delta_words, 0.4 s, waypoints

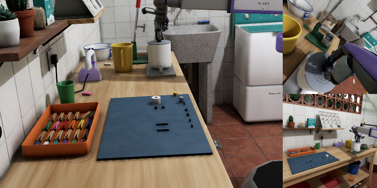R 74 324 1902, -1 100 -1, 2 1 100, 23, tips 11 26 122, 25 62 122, 7 65 123, -8 28 65, -17 31 57. Base. Camera 513, -2 32 95, 100 6 0

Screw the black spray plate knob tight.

R right 3 up 2 cw 33 tipright 1 close 16t510518494i498492498m499489495r500501498l501500501 B500500500
